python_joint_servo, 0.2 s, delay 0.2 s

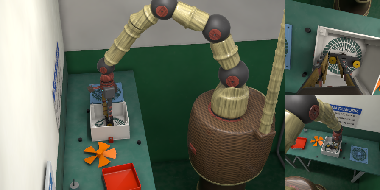R joints 36 25 35 86 1 34 146, 500 -335 60, 0 0 -100, 4 100 0, 29. Torso joints 250. Base. Camera 962 1227 1344, -31 -75 -59, -92 38 0
arm.servo_j([0.624, 0.433, 0.610, 1.509, 0.011, 0.586, 2.552])
arm.gripper.move(0.029)
torso.move(0.250)
base.move(0.000, 0.000, 0.000)

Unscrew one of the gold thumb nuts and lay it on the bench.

arm.servo_j([0.625, 0.437, 0.608, 1.504, 0.009, 0.595, 2.259])
arm.gripper.move(0.018)
